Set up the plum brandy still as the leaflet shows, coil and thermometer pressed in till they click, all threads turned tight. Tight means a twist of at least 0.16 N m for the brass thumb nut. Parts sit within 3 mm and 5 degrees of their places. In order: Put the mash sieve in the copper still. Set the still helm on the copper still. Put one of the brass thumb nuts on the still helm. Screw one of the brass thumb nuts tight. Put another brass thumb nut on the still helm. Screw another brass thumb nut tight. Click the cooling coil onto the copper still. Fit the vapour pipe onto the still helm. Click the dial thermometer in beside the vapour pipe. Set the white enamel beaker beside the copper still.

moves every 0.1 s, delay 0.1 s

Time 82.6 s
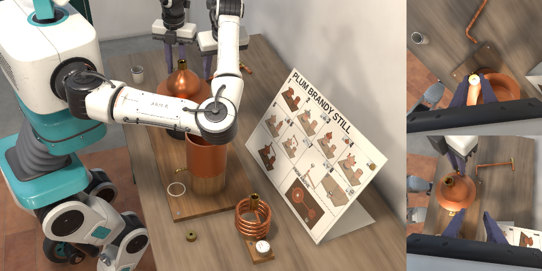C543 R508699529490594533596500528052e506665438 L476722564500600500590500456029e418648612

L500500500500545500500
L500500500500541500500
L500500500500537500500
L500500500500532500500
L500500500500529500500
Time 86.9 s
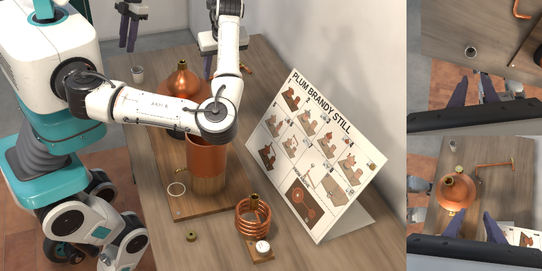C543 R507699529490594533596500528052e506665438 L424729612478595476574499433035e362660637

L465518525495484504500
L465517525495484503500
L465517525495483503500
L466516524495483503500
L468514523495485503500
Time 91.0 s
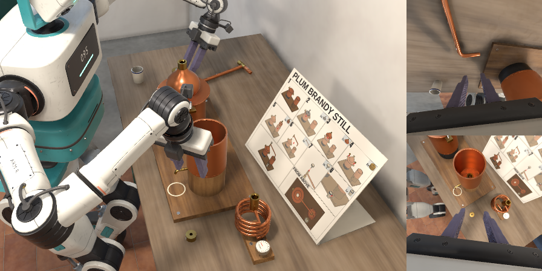C543 R491708439511596528593500464052e430668375 L482743592459587474553500415035e440666632

R498541497493483502500
R497542498493483502500
R497542497492483501500
R498542497492483500500
R499542497492483500500
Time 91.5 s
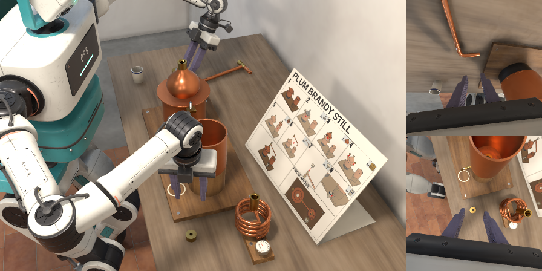C543 R490731437501599515600500495052e433675378 L481743592459587474553500415035e440666632

R499542497492484500500
R499541497492484499500
R499539497493484499500
R499532497494487499500
R500523498496491498500
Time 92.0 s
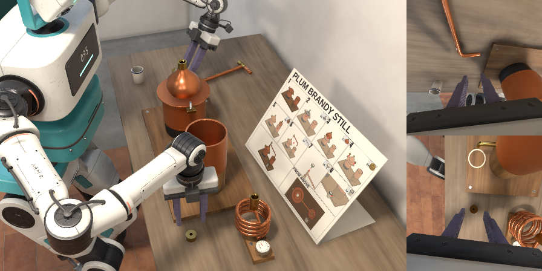C543 R490752435499600502597501525052e437682382 L482743592459587474553500415035e440666632

R500512499
hold
hold
hold
R500507500
R500514500499500501500
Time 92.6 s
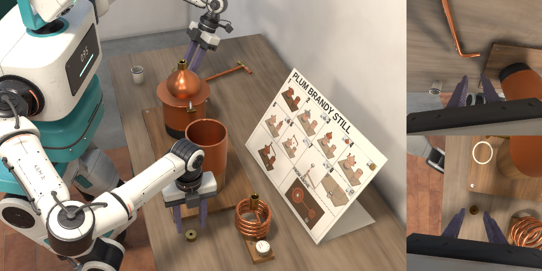C543 R490755435500600500596499528052e436684382 L481743592459587474553500415035e440666632

R500517500
R501516499e500503501
R500515499e499502500
R500512500500500499460
R499508501500500500460
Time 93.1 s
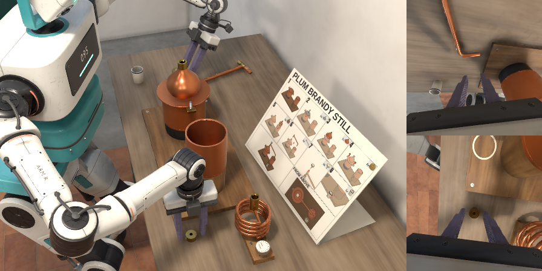C543 R490764435499600499596501528052e437686383 L481743592459587474553500415035e440666632

R500503501500500500460
hold
R500500500
R500500500500500500467
hold
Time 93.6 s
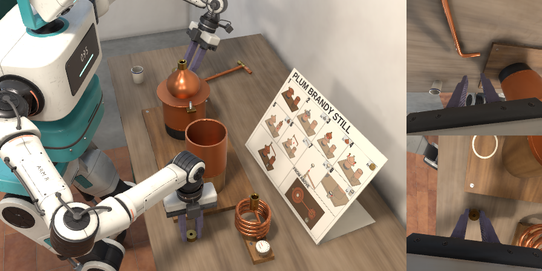C543 R490765435500600499596501528029e437687383 L481743592459587474553500415035e440666632

hold
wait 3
R498490501500498500500
R496479504500496500500
R491469513500492500500
R484463521500488500500
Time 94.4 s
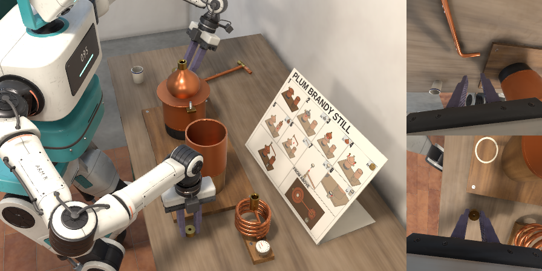C543 R487757438500600500594500534029e437684383 L481743592459587474553500415035e440666632

R480461527500486500500
R477462529501486501500
R477463531501486501500
R479464533500485501500
R482465537500485500500
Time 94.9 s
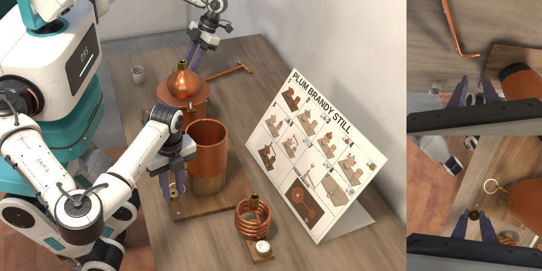C543 R476737454500600500581500558029e443677386 L481743592459587474553500415035e440666632

R486467540500486500500
R490469542500489501500e529482531
R495471545501492501500e528472534
R500475547e527473538
R505478548e524481544
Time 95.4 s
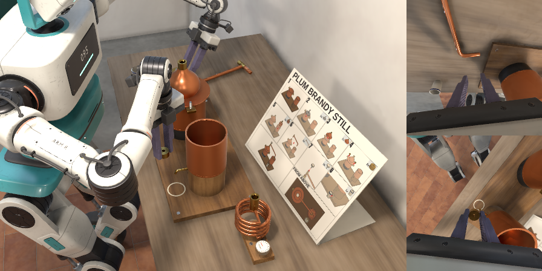C543 R471720477500600500570500572029e458665404 L481743592459587474553500415035e440666632

R510482548500499500500e521486546
R515484548
R520487547
R525490546
R529493544
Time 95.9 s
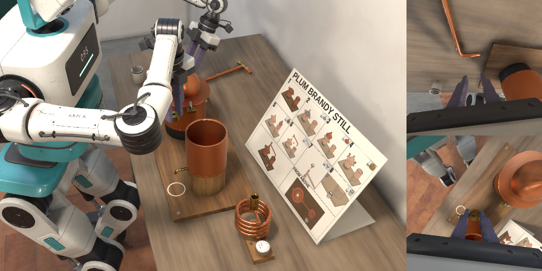C543 R480712503499600499569501572029e467659431 L481743592459587474553500415035e440666632

R530496540
R526498531
R520499520
R511500509
R504500502
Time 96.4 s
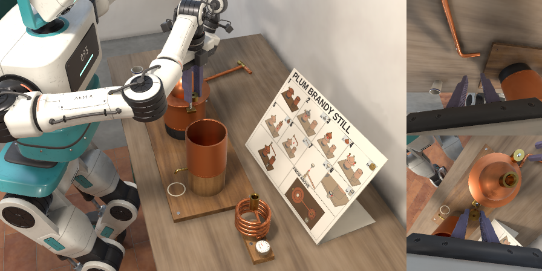C543 R491711518500600500569501572029e468656448 L482743592459587474553500415035e440666632

R501500500
hold
hold
R499502501
R498503503
R498504503
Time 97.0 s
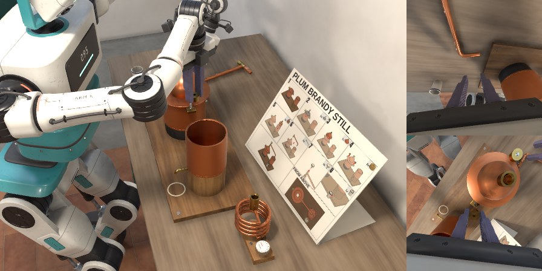C543 R491712518500600500569500572029e468657448 L482743592459587474553500415035e440666632

R498504503
R497503503
R497503503
R498504503
R498504503500501500500
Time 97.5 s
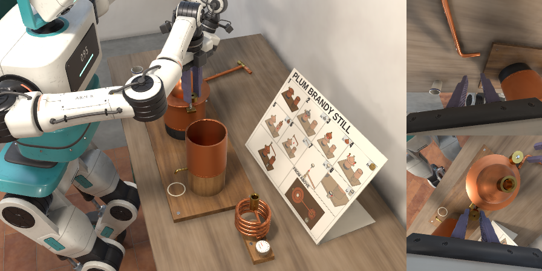C543 R490714520500600500569500572029e468658449 L481743592459587474553500415035e440666632

R498503503
R497503503
R497504503
R498504502
R499504501
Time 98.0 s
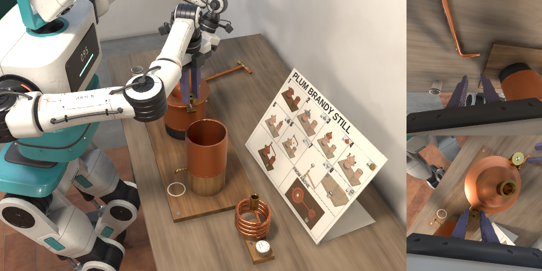C543 R489716521500600500570500572029e468659450 L481743592459587474553500415035e440666632

R499505501
R500506500
R500506500
R501506500
R501505500
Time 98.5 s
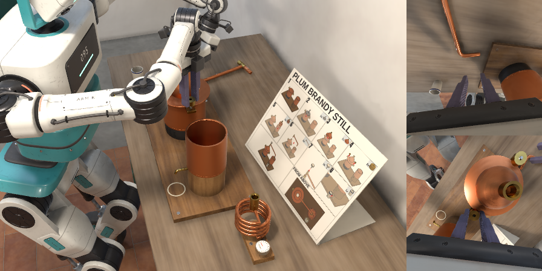C543 R488719521500600500570500572029e468660450 L481743592459587474553500415035e440666632

R501505500
R501505500
R501503500
hold
hold
R501501500501522500500
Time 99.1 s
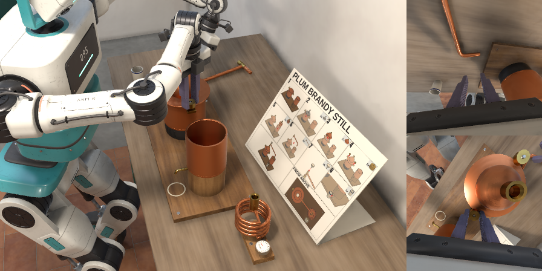C543 R488721521500600500569500572029e468661450 L481743592459587474553500415035e440666632

R501501500501544500500
R501501500500552500500
R501501500500553500500
R501501500500553500500
R501501500500553500500
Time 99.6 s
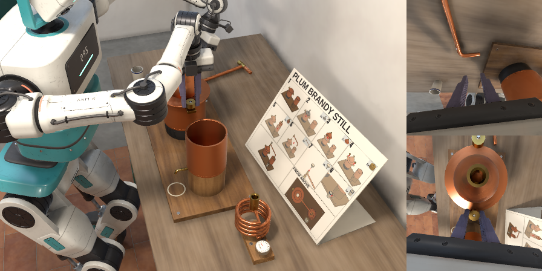C543 R488721522500600501600500498029e468661449 L481743592459587474553500415035e440666632

R500501500500553500500
R500501500500553500500
R500501500500552500500e500502500
R500501500500552500500
R500501500500553500500
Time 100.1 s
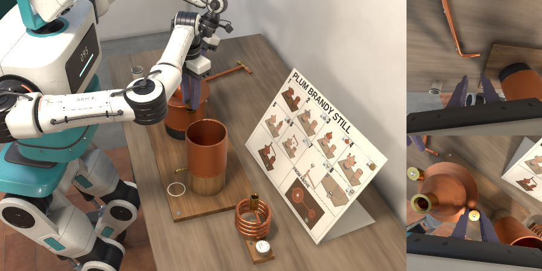C543 R489721521500600500554500416029e468661449 L481743592459587474553500415035e440667632

R500501501500553500500
R499501501500553501500
R499501501500553500500
R499501501500552500500
R499501501501552500500e501504501
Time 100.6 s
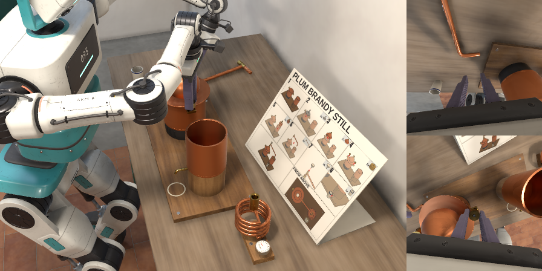C543 R489721521501600500458500409029e468660449 L482743592459587474553500415035e440667632

R500501502501553500500
R500501502501552501500
R500501502501547500500
R500502502501540500510
R500501502501526500500
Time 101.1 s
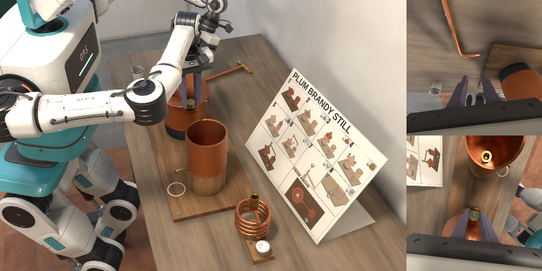C543 R488721521500600500402500480029e468661449 L481743592459587474553500415035e440666632

R500501502501512500500
R500501501
hold
R500500500500500500500
hold
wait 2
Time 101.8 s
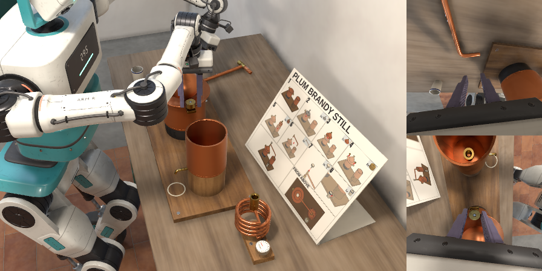C543 R488721522500600501400500497039e468661449 L481743592459587474553500415035e440666632

R500500500500477500500
R500500500500454500500
R500500500500445500500
R500500500500445499500
R500500500500445499500
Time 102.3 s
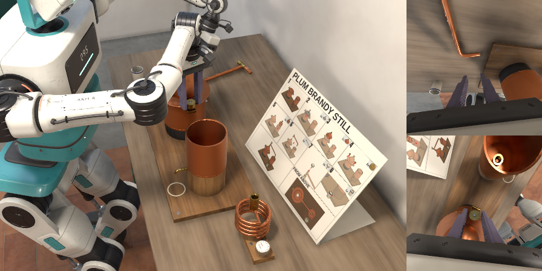C543 R488721522500600501429500430039e468661449 L482743592459587474553500415035e440666632

R500500500500444500500
R500500500500444500500
R500500500500445499500
R500500499500445499500
R501500499500445500500
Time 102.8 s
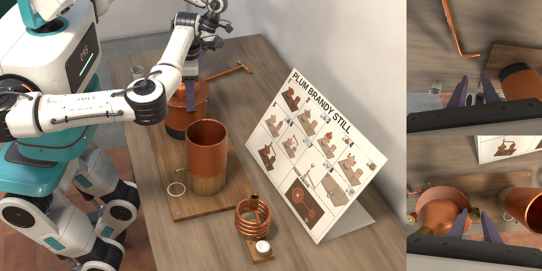C543 R488721521500600500525500403039e468661449 L481743592459587474553500415035e440666632

R501500500500445500500
R500500501500445500500
R499500500500445500500
R500500500500445500500
R500500500500444499500
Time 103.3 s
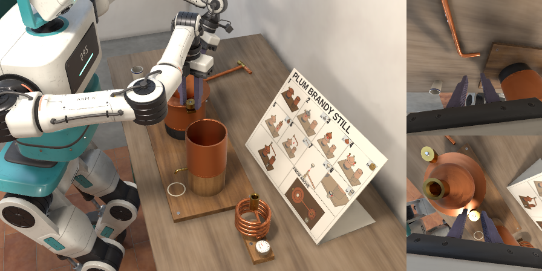C543 R488721521500600500596500473039e468661449 L481743592459587474553500415035e440666632

R500500500500444499500e500504499
R500500500500445500500
R500500500500445500500
R500500500500445500500
R500500500500445500500
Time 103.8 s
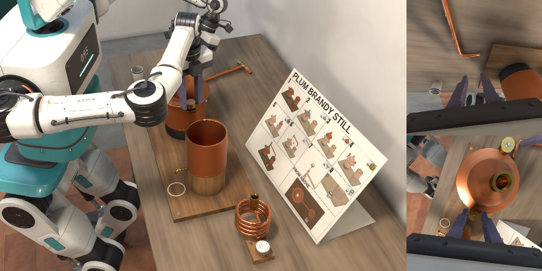C543 R488721521500600501572499570039e468662449 L481743592459587474553500415035e440666632

R500500500500445500500
R500500500500445500500
R500500500500445499500
R500500500500445499500
R501500500499445500500
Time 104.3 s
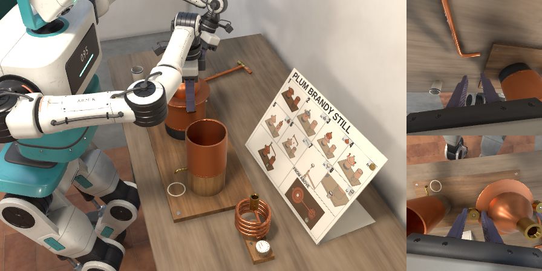C543 R488721522500600501476499597039e468662449 L481743592459587474553500415035e440666632

R501500500499446500500
R500500500500451500500
R500500500500459499462
R500500500500474499500
R500500500500488500500
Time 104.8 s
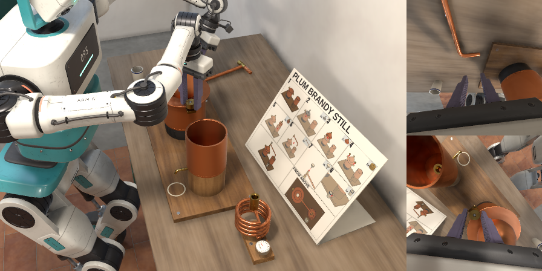C543 R489721521500600500414500551039e468661449 L481743592459587474553500415035e440666632

hold
R500500500500499500500
hold
hold
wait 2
R500500499500523500500
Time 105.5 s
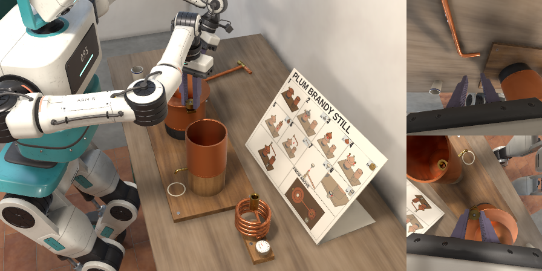C543 R488721522500600500412500547029e468661449 L481743592459587474553500415035e440666632

R500500499500547500500
R500500500500555500500
R500500500500555500500e500504501
R500500500500555501500
R500500500500555501500
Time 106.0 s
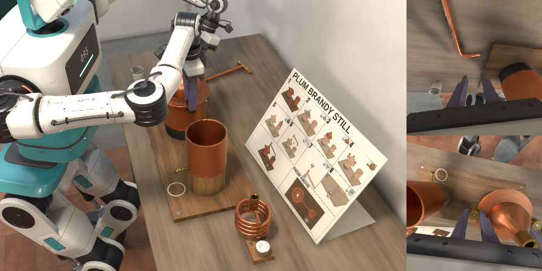C543 R489721521500600500489500599029e468662449 L481743592459587474553500415035e440667632

R500500500500555500500
R500500501500555500500
R500500501500556500500
R500500501500556500500
R500500501501555500500
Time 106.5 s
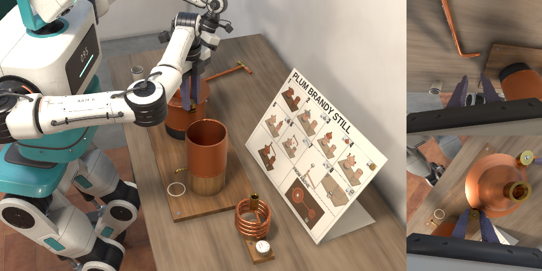C543 R488721521500600500580500560029e468662449 L481743592459587474553500415035e440667632

R500500502501555500500
R500500502500555500500
R501500502500555500500
R501500502501555500500
R501500502501556499500
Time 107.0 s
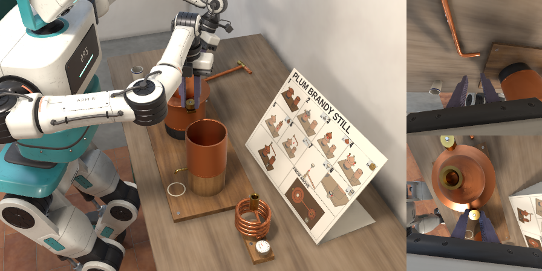C543 R488721521500600500592500461029e468661449 L481743592459587474553500415035e440667632

R502500502501556499500
R502500502501555500500e500502499
R502500502500555500500
R502500501500556499500
R502500501500556499500
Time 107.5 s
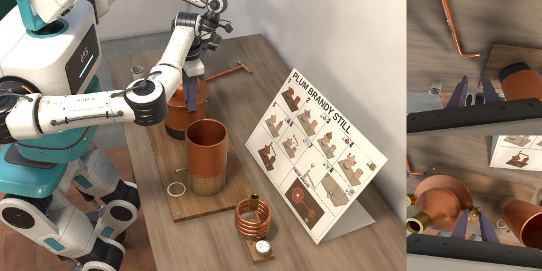C543 R488721521499600500513500401029e468661449 L481743592459587474553500415035e440667632

R502500501500555499500
R502500501500555499500e500502500
R502500500500555500500
R502500500500556500500
R502500500500555500500
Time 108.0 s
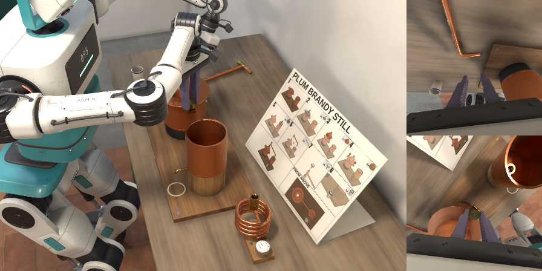C543 R488721522500600500421500439029e468661449 L481743592459587473553500415035e440667632

R502500500500549500500
R502500499500541500510
R501500499500526500500
R501500499500512500500
hold
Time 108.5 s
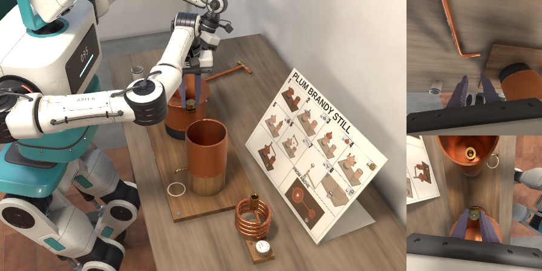C543 R488721521500600501400500496037e468661449 L481743592459587473553500415035e440667632

hold
hold
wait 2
R500500500500477500500
R500500500500454500500
R500500501500446499500
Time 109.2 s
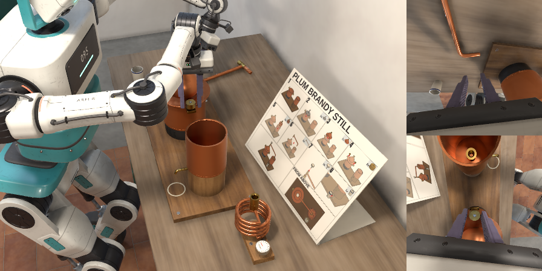C543 R489721521500600501404500474039e468661449 L481743592459587474553500415035e440667632

R500500501500445499500
R500500500500444500500
R500500499500445500500
R500500500500445499500
R500500500500445499500
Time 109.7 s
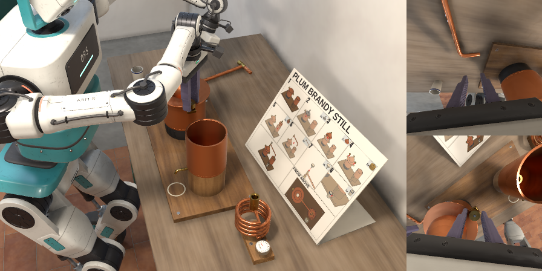C543 R489721521500600501473500404039e468661449 L482743592459587474553500415035e440667632

R500500500500445500500
R500500500500444500500
R500500500500444500500
R500500500500445499500
R500500500500445499500
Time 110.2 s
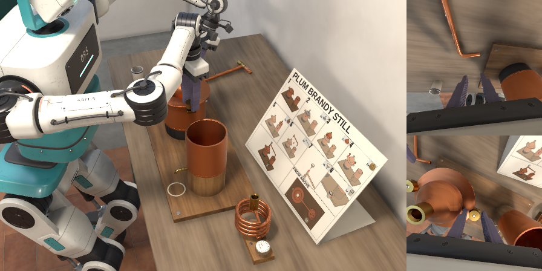C543 R489721521500600500570500429039e468661449 L481743592459587474553500415035e440667632

R500500500500445500500
R500500500500445500500
R500500500500445500500
R500500500500445500500
R500500500500445500500
